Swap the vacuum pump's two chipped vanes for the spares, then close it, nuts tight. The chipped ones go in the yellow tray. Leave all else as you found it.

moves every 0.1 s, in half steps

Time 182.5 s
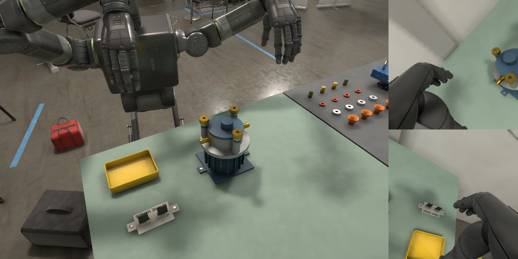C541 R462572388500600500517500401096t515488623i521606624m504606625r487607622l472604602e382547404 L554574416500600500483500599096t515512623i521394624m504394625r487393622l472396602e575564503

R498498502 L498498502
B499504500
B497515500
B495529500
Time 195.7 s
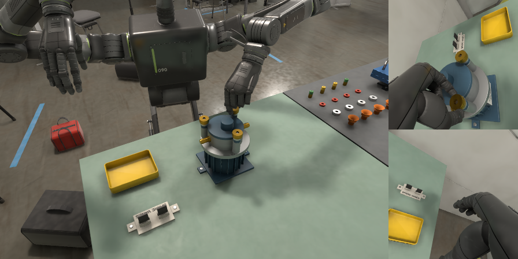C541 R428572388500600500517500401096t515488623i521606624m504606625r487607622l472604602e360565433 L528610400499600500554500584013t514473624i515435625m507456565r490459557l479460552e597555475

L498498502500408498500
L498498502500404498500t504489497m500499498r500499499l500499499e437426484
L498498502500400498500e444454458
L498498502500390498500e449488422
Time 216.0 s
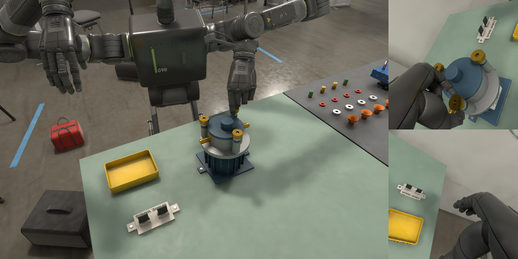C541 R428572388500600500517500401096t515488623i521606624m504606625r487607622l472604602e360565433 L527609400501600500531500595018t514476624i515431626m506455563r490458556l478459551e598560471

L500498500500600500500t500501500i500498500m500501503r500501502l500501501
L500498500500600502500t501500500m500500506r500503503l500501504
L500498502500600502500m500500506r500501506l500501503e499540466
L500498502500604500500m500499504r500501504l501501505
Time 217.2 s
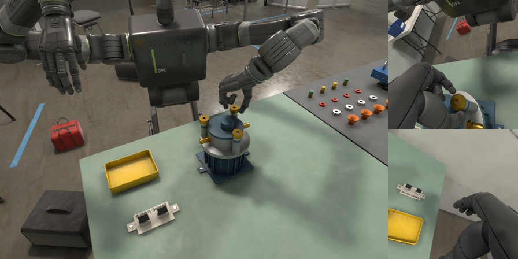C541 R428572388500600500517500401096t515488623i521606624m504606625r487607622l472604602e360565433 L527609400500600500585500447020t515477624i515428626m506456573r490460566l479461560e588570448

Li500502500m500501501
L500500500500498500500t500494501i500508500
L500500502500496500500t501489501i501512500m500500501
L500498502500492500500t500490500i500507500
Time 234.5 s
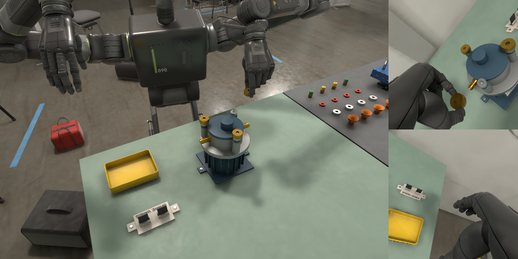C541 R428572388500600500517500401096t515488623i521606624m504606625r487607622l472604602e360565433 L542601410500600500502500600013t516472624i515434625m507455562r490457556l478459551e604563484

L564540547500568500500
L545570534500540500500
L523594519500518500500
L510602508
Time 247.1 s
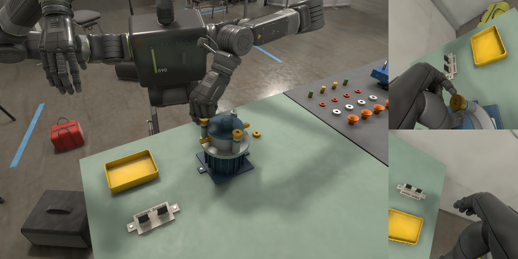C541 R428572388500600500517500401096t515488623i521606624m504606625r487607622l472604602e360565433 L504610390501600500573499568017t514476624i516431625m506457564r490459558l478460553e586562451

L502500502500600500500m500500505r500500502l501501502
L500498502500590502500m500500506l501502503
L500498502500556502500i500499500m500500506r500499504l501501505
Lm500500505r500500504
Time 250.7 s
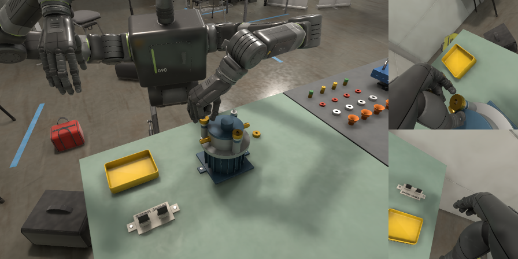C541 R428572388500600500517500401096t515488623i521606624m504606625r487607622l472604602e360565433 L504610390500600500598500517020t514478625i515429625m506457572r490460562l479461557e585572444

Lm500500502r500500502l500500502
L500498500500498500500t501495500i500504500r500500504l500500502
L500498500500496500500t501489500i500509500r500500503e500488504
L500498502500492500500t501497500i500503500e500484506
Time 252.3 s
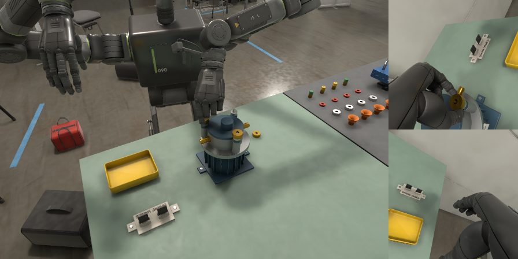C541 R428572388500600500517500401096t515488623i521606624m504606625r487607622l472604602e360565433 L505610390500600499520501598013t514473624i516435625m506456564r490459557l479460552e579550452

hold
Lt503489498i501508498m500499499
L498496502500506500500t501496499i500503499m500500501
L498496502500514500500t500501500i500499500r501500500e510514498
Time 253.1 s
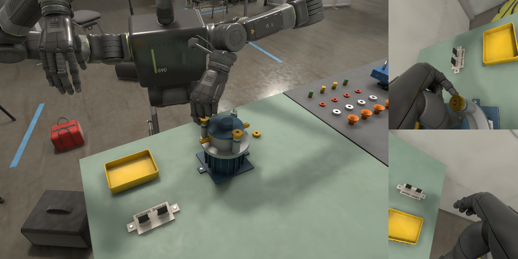C541 R428572388500600500517500401096t515488623i521606624m504606625r487607622l472604602e360565433 L504609390500600500565500576017t514476625i515431625m506456564r491459557l479460552e585558452

L502500500500596500500i500499500
L502498500500600500500i500499500m500501504r499500503l500500503e499566462
L500498502500596502500i500499500m500500506r499501504l500501503
L500498502500562502500t501500500m500500506
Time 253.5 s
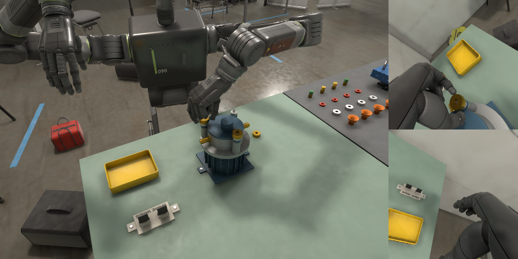C541 R428572388500600500517500401096t515488623i521606624m504606625r487607622l472604602e360565432 L504610390500600500597500523020t514478625i515430625m506456569r490459560l478460554e586571445

Li500499500m500500505r500501505l500501504e490502490
L502498504500504500500
Lm500500502r500500504l501500504
Lt500498500m500500502
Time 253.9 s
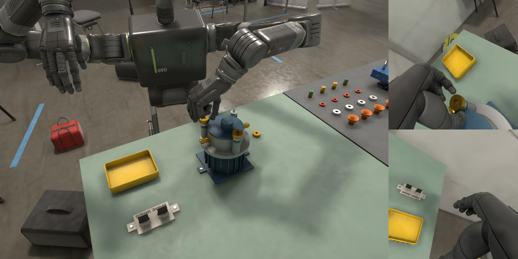C541 R428572389500600500517500401096t515488623i521606624m504606625r487607622l472604602e360565433 L504609390500600500598500518020t515478625i515429625m506456573r490460565l479461559e584571444

Lt500493500i500505500
L500500502500496500500t500488500i500511500e500488504
L500500504500492500500t500494500i500511500
L500498504498488500500t500496498i500500499
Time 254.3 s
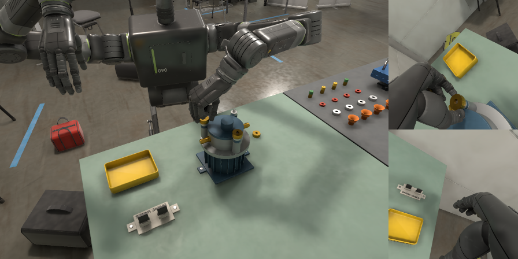C541 R428572388500600500517500401096t515488623i521606624m504606625r487607622l472604602e360565433 L504610390500600500598500521013t514474625i515434626m506457574r490460566l479461559e585570445

L500500502500466500500t501492497i501504498m500500498r500500498l500500498
L502500502500434500500t503487496i502507497m500500497r500500497
L500498502500412500500m500500497r500500497l501500497e508440542
L500496504498406500500t503488497i501509497m500500497r500500497
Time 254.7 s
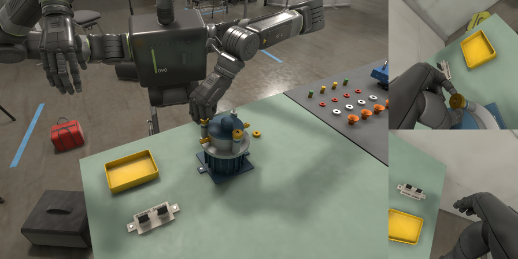C541 R428572388500600500517500401096t515488623i521606624m504606625r487607622l472604602e360565433 L505610390500600500584500555012t514472624i516434625m507456571r490460563l479461557e586562450

L498496504500406500500m500500497r500500497l501500498
L498496504500406500500m500500497r500500497l500500498e457422516
L498498502500406500500i501510498m500500497r500500497l500500498e460460490
L498496502498428500500e473494477
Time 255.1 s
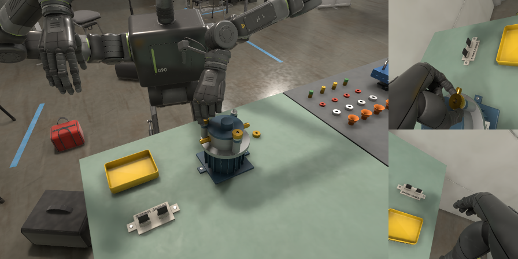C541 R428572388500600500517500401096t515488623i521606624m504606625r487607622l472604602e360565433 L505610390500600501528499596012t513472624i515434625m507456567r490460559l479461554e580549454

Lt504489498m500500497r500499497l500499498
hold
Lm500500497l500499498
L498496502500500498500
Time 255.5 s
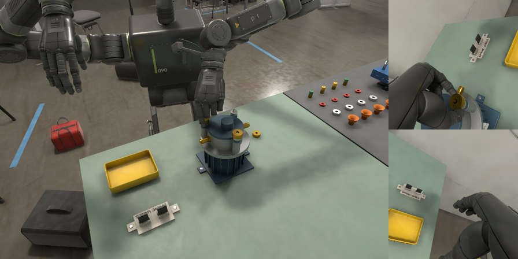C541 R428572388500600500517500401096t515488623i521606624m504606625r487607622l472604602e360565433 L505610390500600500520500598012t513472624i515434625m507456564r490459557l479460552e579550452

Lt505488497m500499498r500499499l500499499
hold
L498498502500502500500t503492498i501506498
L498498502500510500500t500498500i500501500m500501501
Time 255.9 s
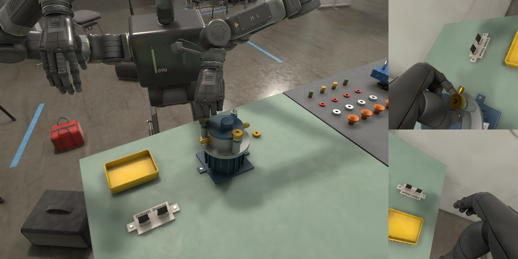C541 R428572388500600500517500401096t515488623i521606624m504606625r487607622l472604602e360565433 L505610390500600500520500598013t514473624i515434625m507455563r490458556l478459551e579550452

L498498502500524500500t499501500i500499500r500501501l500501500
L498498502500554500500t500501500i500499500e532540501
L502498502500580500500t500502500i500498500
L504498500500592502500t500502500i500498500
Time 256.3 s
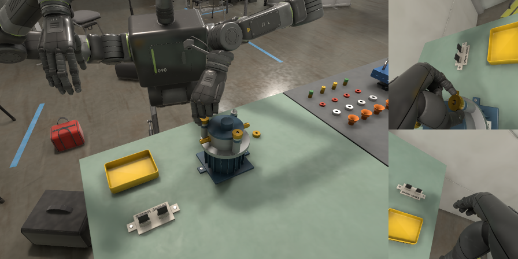C541 R428572388500600500517500401096t515488623i521606624m504606625r487607622l472604602e360565433 L504610390501600500557499582016t513475625i515432625m507456564r491459557l478460551e584556452

L504498500500596502500t500503500e523572479
L502498500500598500500t501503500m500500503r500500502l500500502
L502498502500602500500i500499500m500500506r500500504l501501503
L500498502498584502500i500499500m500500506l501501506
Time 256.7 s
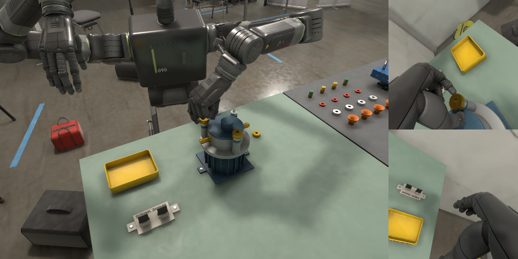C541 R428572388500600500517500401096t515488623i521606624m504606625r487607622l472604602e360565433 L505610390500600500595499530020t514478625i515430625m507457568r491460560l478460554e586569447

L498498502500548502500t501500500i500499500m500500506r500500506
Lm499500505
L500496504500502500500m500500502r499500503l500500502
Lm500500502r499500502l500500502
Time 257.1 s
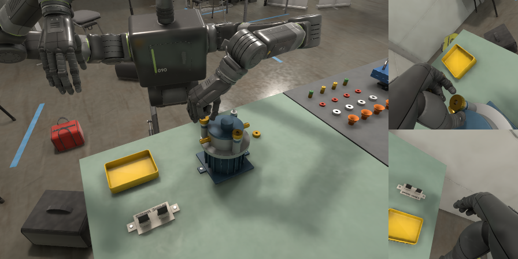C541 R428572388500600500517500401096t515488623i521606624m504606625r487607622l472604602e360565433 L504610390500600500598500518020t515478625i515429625m506457573r490460565l479461558e584572444

hold
Lt501496500i500502500r500500501
L502500500500496500500t500491500i500507500e500488504
L502498502500494500500t500489500i500511500
L502498502498490500500t500497499i500501499r500500499
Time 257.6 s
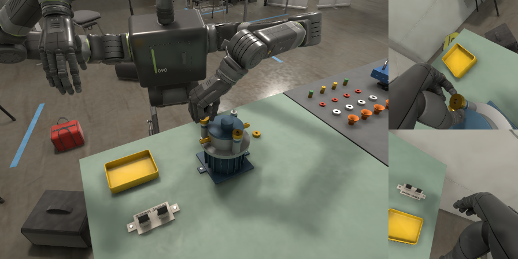C541 R428572388500600500517500401096t515488623i521606624m504606625r487607622l472604602e360565433 L505610390500600500598500520013t515473625i515433626m507457574r490460566l479461559e585570445

L500498502500484500500t501494497i501504498m500500498r500500498l500500498
L500498502500454500500t501490496i502508497m500500497r500500497l501500497
L500496502500424500500i501508498m500500497r500500497
L500496504498406500500t502489498i501508498m500500497r500500497l501499497
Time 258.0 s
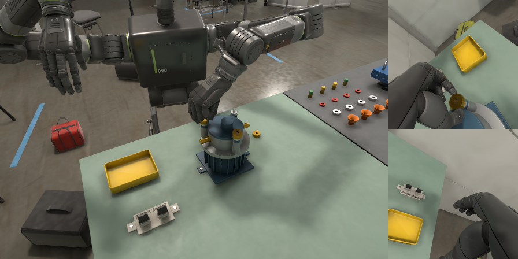C541 R428572388500600500517500401096t515488623i521606624m504606625r487607622l472604602e360565433 L505610390500600500589500546012t514473624i516434625m507457571r490460563l479461557e586565449

L500496504498406500500m500500497r500500497e485422535
L500496502500406500500m500500497r500500497l500500498
L498496502500406500500m500500497r500500497l500500498e456432508
L498496502500412500500e465476483
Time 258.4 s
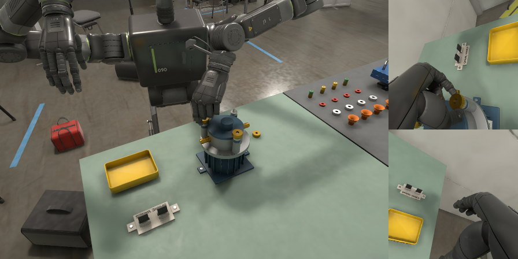C541 R428572388500600500517500401096t515488623i521606624m504606625r487607622l472604602e360565433 L505610390500600500551500586012t514472624i516434625m507457568r490460560l479460554e581550454

L498496500498442500500m500500497r500499497l500499498e483506475
hold
L500496502500494500500
Lt504489497i500507498m500499498r500499499l500499499
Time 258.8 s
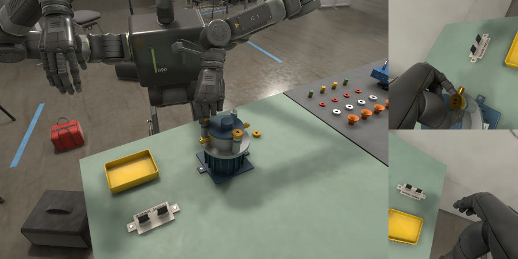C541 R428572388500600500517500401096t515488623i521606624m504606625r487607622l472604602e360565433 L505610390500600500520500598012t514473624i516434625m507457565r490459557l478459552e579550452

hold
hold
L500496502500506500500t502495499i501503499
L500496500500514500500t499500500i501500500m500501501r500501500
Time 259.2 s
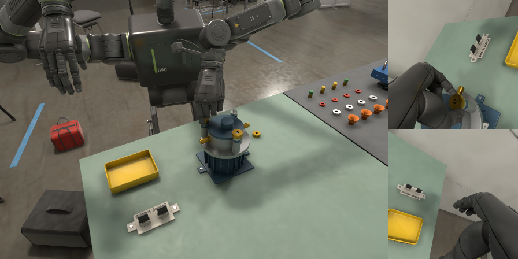C541 R428572388500600500517500401096t515488623i521606624m504606625r487607622l472604602e360565433 L505610390500600500520500598013t514473624i515434625m507456563r490458557l478458551e579550452

L500496500500536500500t500501500i501499500
L500498502500566500500t499501500i500498500e534546501
L502498502500586500500t500501500i500498500
L504500500500594500500t500501500i500498500
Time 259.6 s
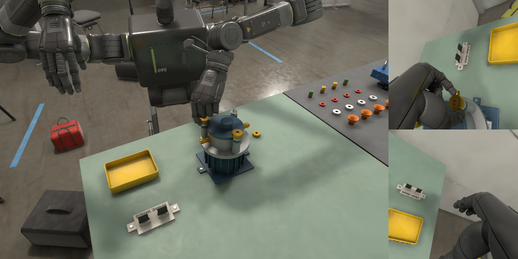C541 R428572388500600500517500401096t515488623i521606624m504606625r487607622l472604602e360565433 L504610390501600500556499583016t514475624i516432625m507457564r490459557l478458551e585558452

L502498500500596502500t500501500i500501500e515568475
L500500502500600502500i500501500
L500498502500598502500
L500498504498568502500t500502500i500499500m500500503r500501502l501502502
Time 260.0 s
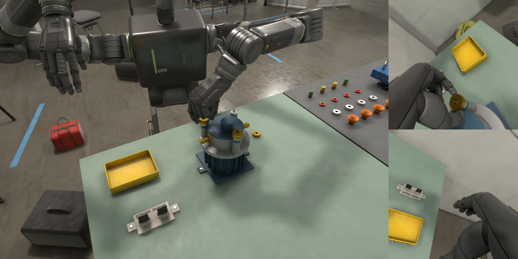C541 R428572388500600500517500401096t515488623i521606624m504606625r487607622l472604602e360565433 L505610390500600500592500539017t514476624i516432625m507457564r490459557l478458551e586570446

L500498504498534500500i499498501m500500506r500499504l500501503
Lt501501500m500500506r500500505l500501504
Li500498500m500500506
Li500499500m500500502l501502503
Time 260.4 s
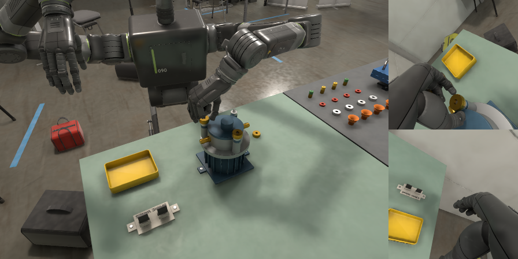C541 R428572388500600500517500401096t515488623i521606624m504606625r487607622l472604602e360565433 L504610390500600500598500517019t514478624i515430626m507457570r490459561l478460555e585571444

L502498500500498500500t501494500i500506500m499499503r500500504l501501504
L502498500500494500500t500489500i500511500e500488504
L500498502500492500500t500496499i500503499e500486506
L500498504500490500500t500493498i501505498m500500499r500500499l500500499e504488508
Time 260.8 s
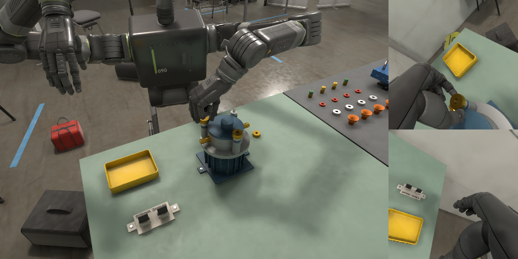C541 R428572388500600500517500401096t515488623i521606624m504606625r487607622l472604602e360565433 L505610390500600500598500520014t515474625i515434626m506456574r490460565l479461559e585570445

L500498504500474500500t501489497i502509497m500500497r500500497l500500497
L502498502500440500500i501509498l501500497
L500496502500414500500t502488498i501509498m500500497r500500497l501499497
L500496504498408500500t503488497m500500497r500500497
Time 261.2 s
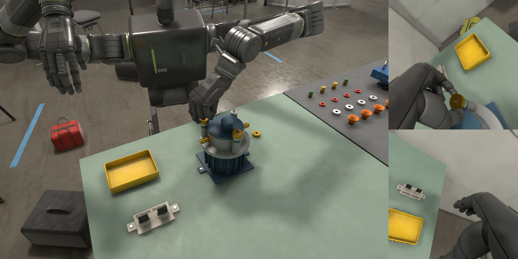C541 R428572388500600500517500401096t515488623i521606624m504606625r487607622l472604602e360565433 L505610390501600500585499552013t514473624i516434625m506456571r491460562l479461556e586563450

L500496502498406500500t503489497m500500497l500500498e479424531
L500498502500408502500m500500497r499500497l500500498
L498498502500404500500e458450496
L498496502500424500500m500500497r500499497l500499498e471488479
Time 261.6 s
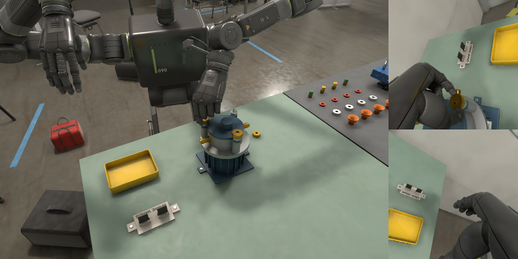C541 R428572388500600500517500401096t515488623i521606624m504606625r487607622l472604602e360565433 L505610390500600500545500589012t514472624i516434625m506456567r490460559l479460553e581549454

L498496500498456500500
L500498500m500500497
Lt504488497m500499498r499499499l500499499
hold
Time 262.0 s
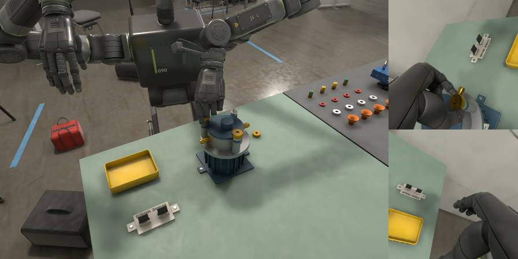C541 R428572388500600500517500401096t515488623i521606624m504606625r487607622l472604602e360565433 L505610390500600499519501598013t514473624i516435625m506456563r490459557l479459552e579550452

L498496502502502500500t503491498i501506498r500499499
L500496502500508500500t501497500i500502500r501500500
L500498502500520500500t500501500i500499500m500501501l500501501
L500498502500548500500t500501500i500499500e532538501
